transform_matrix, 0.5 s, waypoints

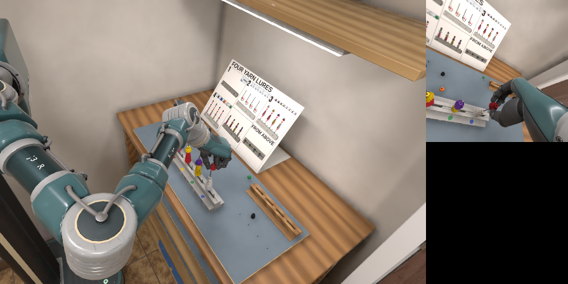R 534 -233 174, 0 0 -100, 99 -14 0, 12, tips 14 32 125, 24 60 125, 7 60 125, -10 41 61, -22 40 55. Camera 239 -706 750, 39 65 -66, 89 -44 10
matrix: 0.136 0.991 -0.002 0.534 0.991 -0.136 -0.001 -0.233 -0.001 -0.001 -1.000 0.174; gripper: 0.012; thumb: 0.014 0.032 0.125; index: 0.024 0.060 0.125; middle: 0.007 0.060 0.125; ring: -0.010 0.041 0.061; little: -0.022 0.040 0.055

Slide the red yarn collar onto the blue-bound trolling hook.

matrix: 0.131 0.991 -0.005 0.532 0.991 -0.131 0.004 -0.230 0.003 -0.005 -1.000 0.174; gripper: 0.000; thumb: 0.015 0.038 0.123; index: 0.023 0.055 0.125; middle: 0.006 0.059 0.124; ring: -0.009 0.040 0.061; little: -0.021 0.039 0.055
